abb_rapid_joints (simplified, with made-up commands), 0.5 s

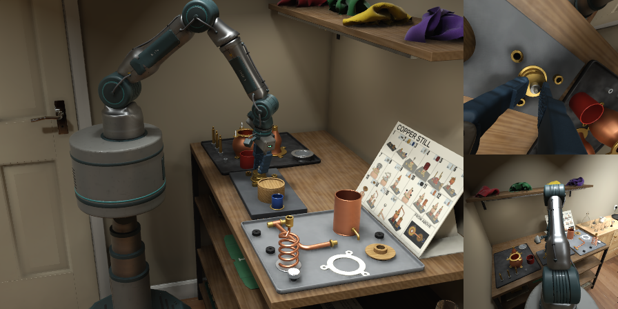R joints 27 44 106 17 38 -54, 498 -189 71, -3 22 -97, -21 95 23, 23. Torso joints 272. Base. Camera -51 -1941 825, 23 90 -36, 97 -25 -2
MoveAbsJ [27.2,44.3,106.1,17.5,38.2,-54.1], v10, fine, tool0;
g_MoveTo 23.3;
Set_torso [272.0];
Set_base [0.0,0.0,0.0];

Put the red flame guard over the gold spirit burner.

MoveAbsJ [24.9,38.4,108.6,15.8,40.3,-47.8], v100, fine, tool0;
g_MoveTo 63.3;
